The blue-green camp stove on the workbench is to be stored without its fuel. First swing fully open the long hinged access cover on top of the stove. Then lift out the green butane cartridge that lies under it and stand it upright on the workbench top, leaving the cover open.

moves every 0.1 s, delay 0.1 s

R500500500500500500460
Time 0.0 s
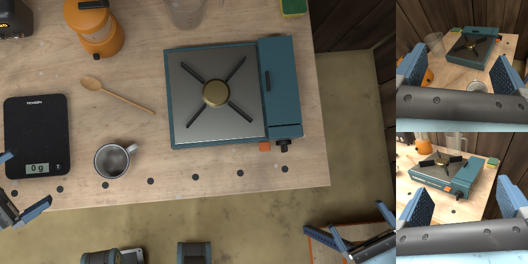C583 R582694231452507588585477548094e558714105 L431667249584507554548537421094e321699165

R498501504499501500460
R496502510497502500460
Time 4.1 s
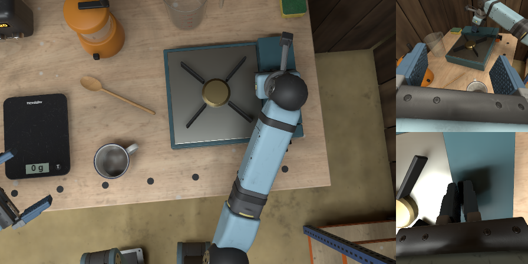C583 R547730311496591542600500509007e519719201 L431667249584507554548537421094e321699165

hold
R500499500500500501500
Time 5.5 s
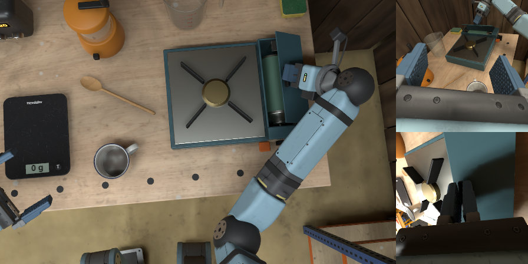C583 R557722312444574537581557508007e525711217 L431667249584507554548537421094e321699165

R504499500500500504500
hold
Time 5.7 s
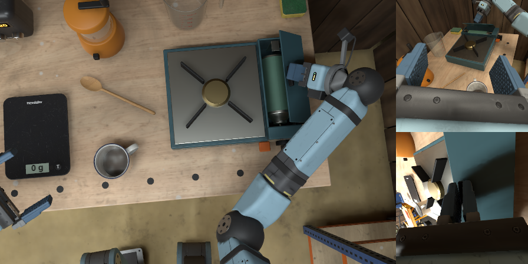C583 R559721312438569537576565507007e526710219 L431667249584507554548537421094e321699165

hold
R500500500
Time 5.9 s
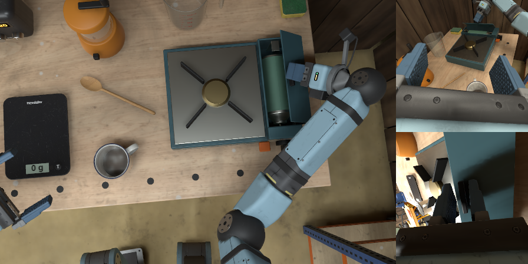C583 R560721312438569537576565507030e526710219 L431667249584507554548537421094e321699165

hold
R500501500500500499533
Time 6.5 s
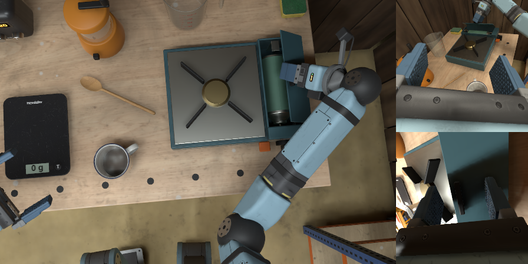C583 R560723312451578538586550508063e527712216 L431667249584507554548537421094e321699165

R513504501501500483500
R523500502501500484500
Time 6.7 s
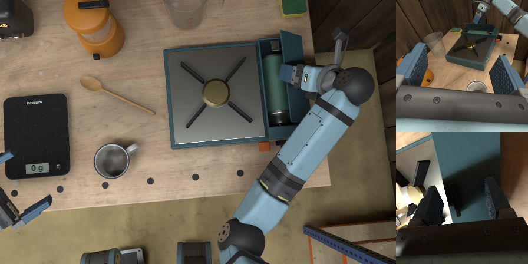C583 R563724312462584539592538509063e528713214 L431667249584507554548537421094e321699165

R531497503502500484500
R537499504502500486500
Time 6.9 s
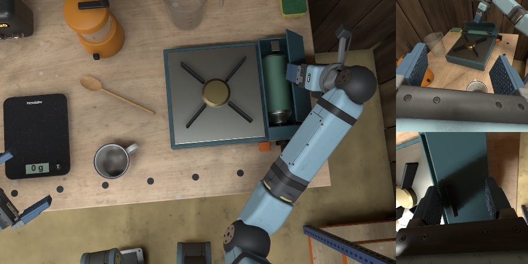C583 R569723313473588540596526509063e532714213 L431666249584507554548537421094e321699165

R537503504501500492500e526499501
R535507503e525497502
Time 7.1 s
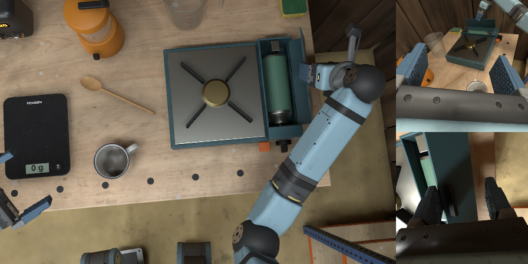C583 R578724314479589540598519510063e538714214 L431667249584507554548537421094e321699165

R528509502500501499500e518497503
R520509502e513498502
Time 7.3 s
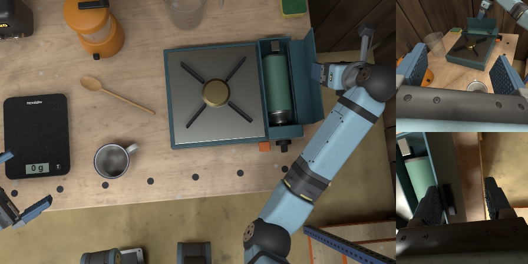C583 R583725314479589540598519509063e541713214 L431666249584507554548537421094e321699165

R514511502500500500500
R510508501
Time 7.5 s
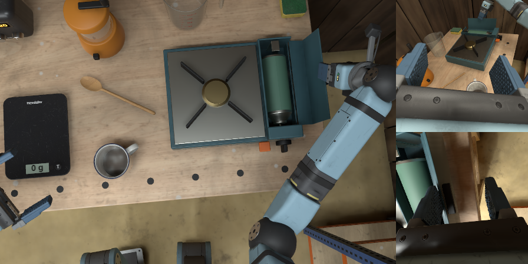C583 R587727315479589540598519509063e544713215 L431667249584507554548537421094e321699165

R498492499
R484475499501500500500
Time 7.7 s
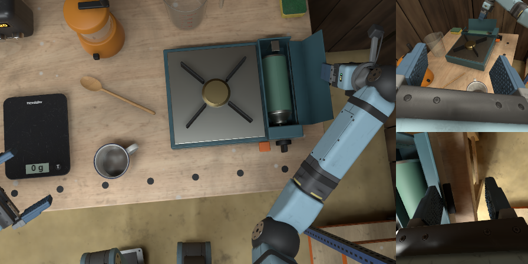C583 R588727315479589540598519509063e545712215 L431667249584507554548537421094e321699165

R466474500503501500500
R452483501505501500500
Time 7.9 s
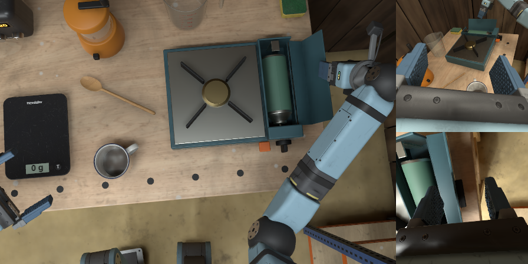C583 R584722315479589542598519509063e543712215 L431666249584507554548537421094e321699165

R447495502507501501500e463509486
R451505502508502501500e465510482
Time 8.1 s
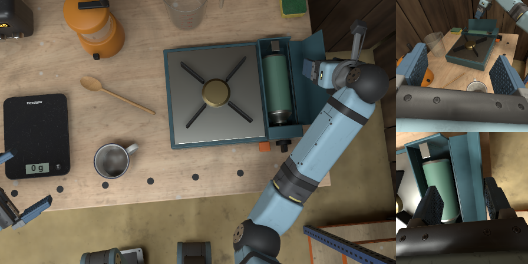C583 R569719315480586547598518509063e531715212 L431667249584507554548537421094e321699165

R465515502508501501500
R478521502507501501500
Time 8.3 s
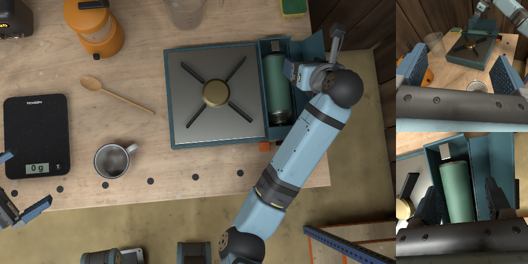C583 R561722315480583553598518509063e525717208 L431667249584507554548537421094e321699165

R490514501
R498505500501500500500
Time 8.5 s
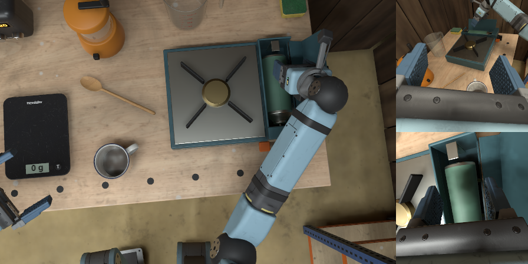C583 R558726315480581555598519509063e523717206 L431667249584507554548537421094e321699165

hold
hold
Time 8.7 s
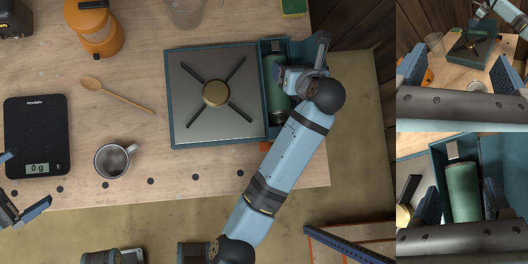C583 R558726316480581556598518509063e522718205 L431667249584507554548537421094e321699165

R499507494499500500500
R498515489498499500500
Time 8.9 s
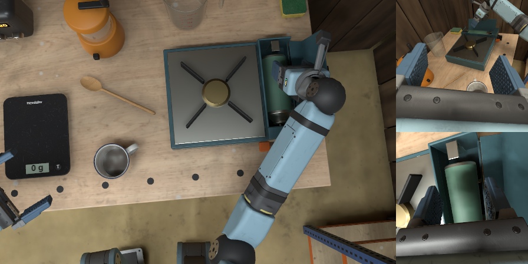C583 R558727315480581555598518509063e522718204 L431667249584507554548537421094e321699165

R497518488498499500500
R497518490498500500500
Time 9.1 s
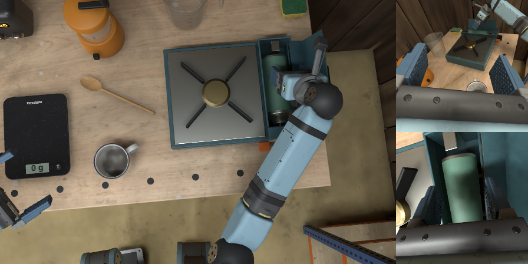C583 R557731312479582554598519510063e521720202 L431667249584507554548537421094e321699165

R497518494
R497516498
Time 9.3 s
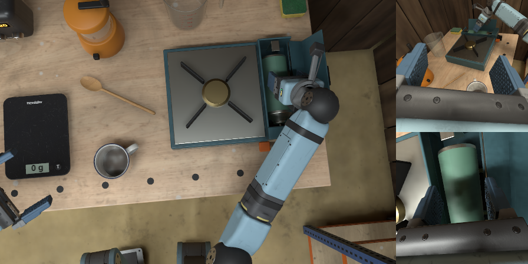C583 R557734310479582553598519509063e521720201 L431667249584507554548537421094e321699165

R498512500
R499510499
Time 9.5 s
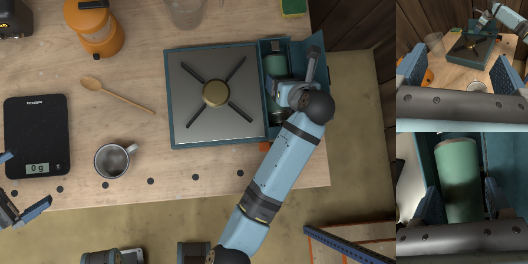C583 R556738310479582553598519509063e520721199 L431667249584507554548537421094e321699165

R499510499
R499510499
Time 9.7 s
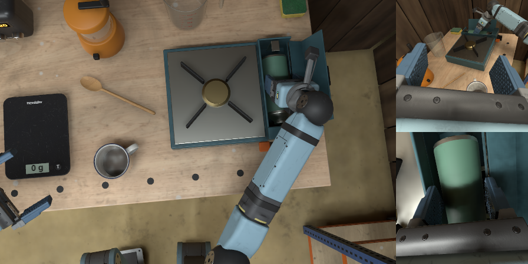C583 R556739310479582553598519509063e520721199 L431666249584507554548537421094e321699165

R500509500499500500460
R500508500499500500490e504502497
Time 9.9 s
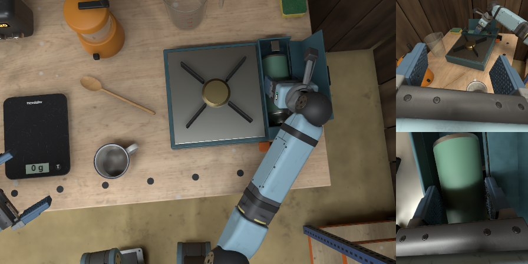C583 R556739310479582553598519509063e520721199 L431666249584507554548537421094e321699165

R500508500499500500490
R500508500499499500490
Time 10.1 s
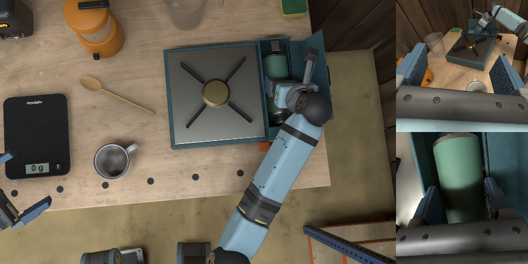C583 R556739310480582553598519509062e520721198 L431666249584507554548537421094e321699165

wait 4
R500505500
R500502500
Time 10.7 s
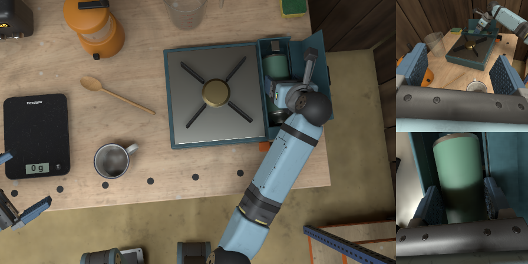C583 R556739310480582553598518509062e521721198 L431666249584507554548537421094e321699165

R500499500
R500496499
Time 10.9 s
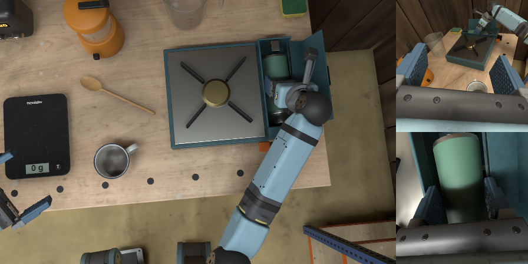C583 R556739310480582553598519509062e521721198 L431667249584507554548537421094e321699165

R500488500
R500480501
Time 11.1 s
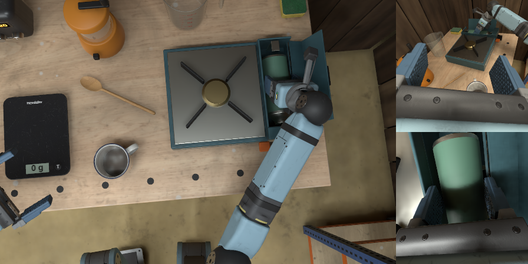C583 R556739310479583552598519510062e521721199 L431667250584507554548537421094e321699165

R500471500
R500463500
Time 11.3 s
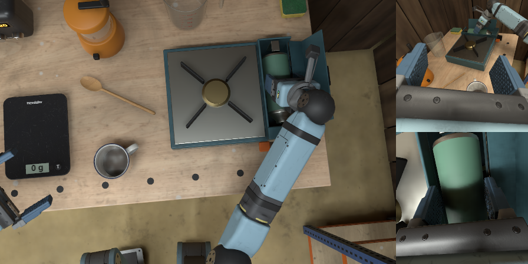C583 R556734310479583552598519510062e520720200 L431666249584507554548537421094e321699165

R494459499501500498500
R485460497501500497500e493496504
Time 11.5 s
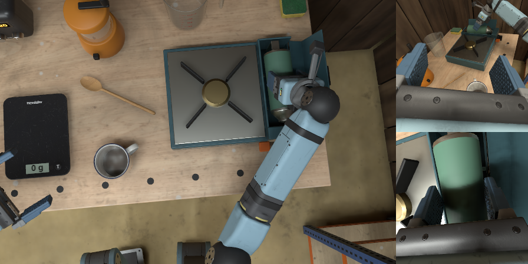C583 R556727310479583552598519510062e520719202 L431666249584507554548537421094e321699165

R473467494500500495500e487498498
R464476492500500493500e480500493
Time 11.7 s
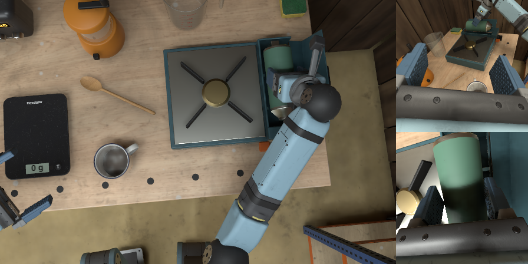C583 R551716309482583553598515510062e517718202 L431666249584507554548537421094e321699165

R459486491501500493500e484505485
R459494492501500493500e497509480
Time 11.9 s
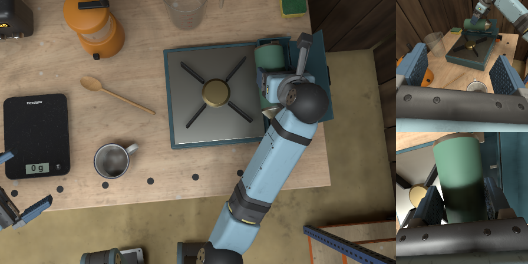C583 R542712307487584553599509510062e513719199 L431667249584507554548537421094e321699165

R467504493501500494500e507510479
R476512494501500496500e511509481
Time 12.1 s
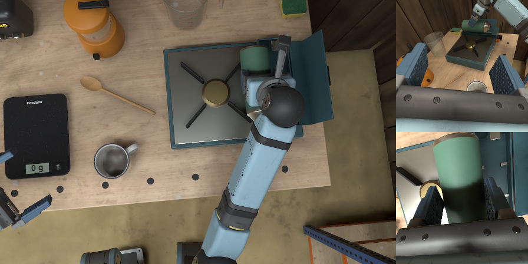C583 R534712305492584554600503509062e514721195 L431667249584507554548537421094e321699165

R488513497500500498500e508506488
R496510499500499499511e503503494
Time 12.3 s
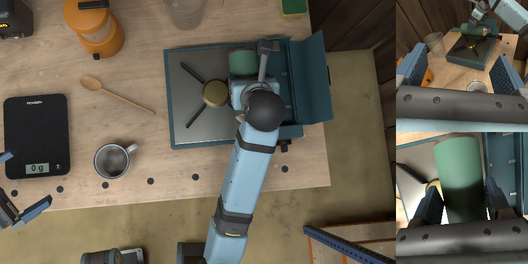C583 R529715304495584554600500509062e516723192 L431666249584507554548537421094e321699165

R499505500e501501498
Re501500500
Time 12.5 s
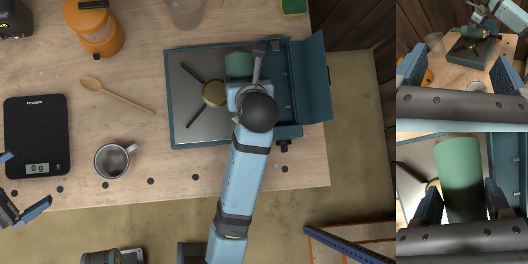C583 R529717304495584554600500510072e516723191 L431667249584507554548537421094e321699165

hold
R501501499499500500500
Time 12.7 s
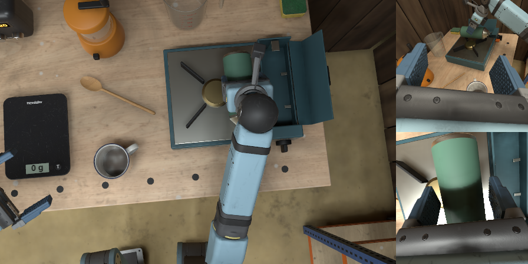C583 R529717304495584554600500510073e516723191 L431666249584507554548537421094e321699165

R501506497496500500500
R501509495493500500500
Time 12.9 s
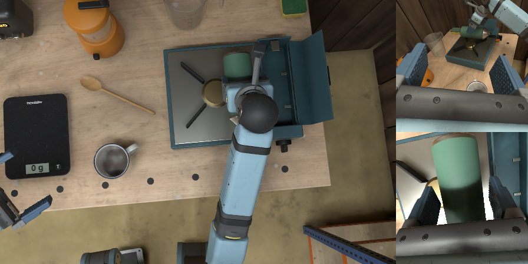C583 R529717304495584553600500510073e516723191 L431667249584507554548537421094e321699165

R500510494492500499500
R500509495493500499500
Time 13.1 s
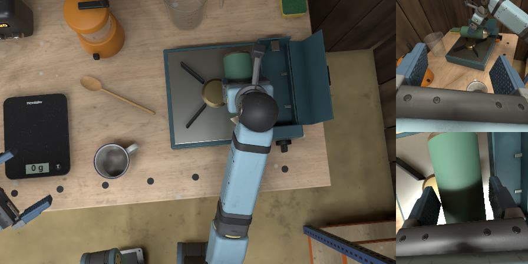C583 R529719303495587548600500510073e516723192 L431667249584507554548537421094e321699165

R500506497496500500500
hold
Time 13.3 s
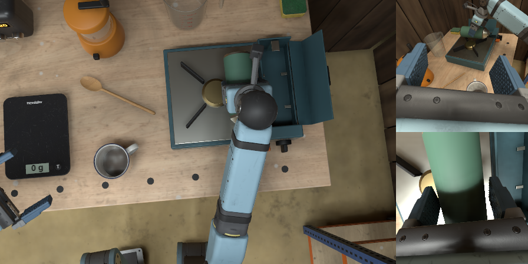C583 R529721302495590544600500510073e516723192 L431667249584507554548537421094e321699165

hold
R500500500500500500460
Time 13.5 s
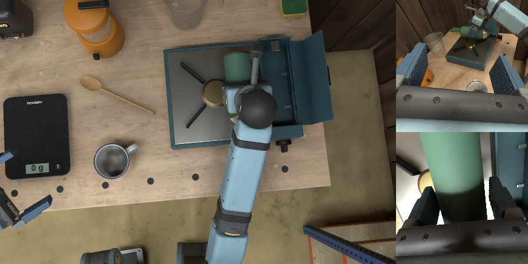C583 R529722302495590544600500510073e516723192 L431667249584507554548537421094e321699165

R500500500500500500460
R500500500500500500460
R500500500500500500460
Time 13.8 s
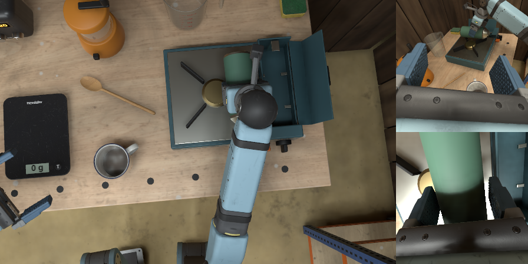C583 R529722302495590544600500510064e516723192 L431667249584507554548537421094e321699165

R500500500500500500490
R500500500500500500490
R500500500500500500490
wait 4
R500492500501498498500
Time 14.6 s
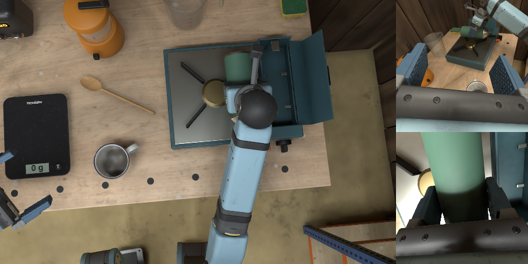C583 R529722302495590544600500510064e516723192 L431667249584507554548537421094e321699165

R500484499501495495500
R500482498502491492500e498499502
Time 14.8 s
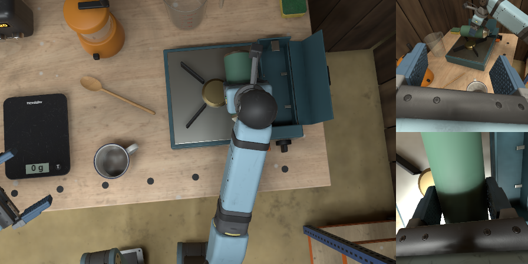C583 R529718301497590544599497514064e517723193 L431667250584507554548537421094e321699165

R500484496504488489500e498501498
R498486493504487488500
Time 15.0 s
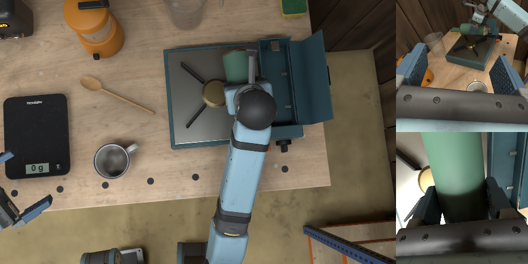C583 R529715301500588547597488523064e517723192 L431667249584507554548537421094e321699165

R498489491503487487500
R498491491503487487500
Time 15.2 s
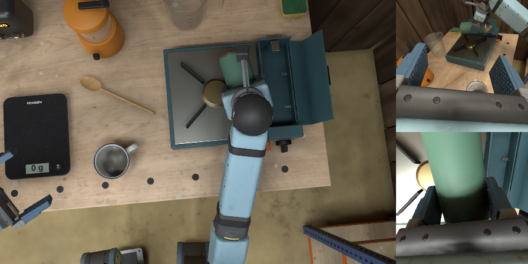C583 R529713299503587548593480530064e518723192 L431667249584507554548537421094e321700165

R498491490502487487500
R497492488502487487500
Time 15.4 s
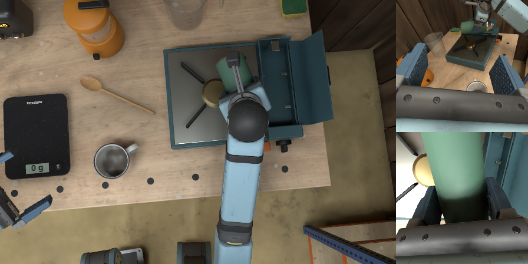C583 R528711297508586551585468541064e524725189 L431667249584507554548537421094e321699165

R497492488502487487500
R497493488501487486500e523503491
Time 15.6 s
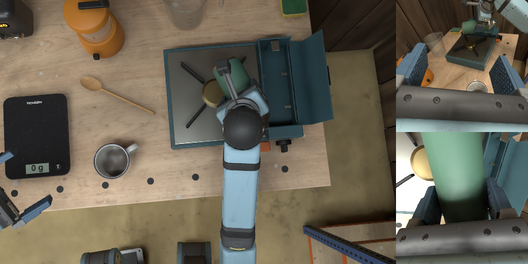C583 R527709294511584553577459548064e528726186 L431667249584507554548537421094e321699165

R497493487501487486500e525503491
R497494486501488486500e523503491
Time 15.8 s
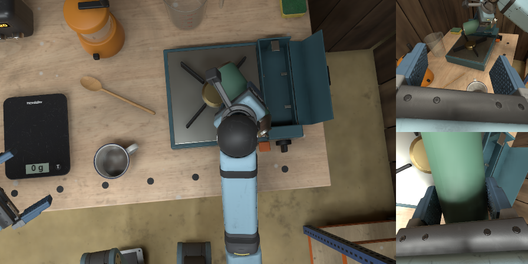C583 R527708292515582555569452554064e531726185 L431666249584507554548537421094e321699165

R496495486500488486500
R496495486500488486500
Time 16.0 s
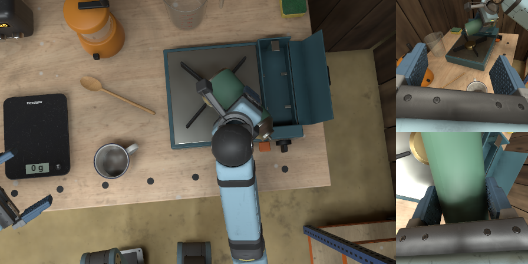C583 R526707288519580557555443561064e538727182 L431667249584507554548537421094e321699165

R496496486500488486500
R496497486499489485500
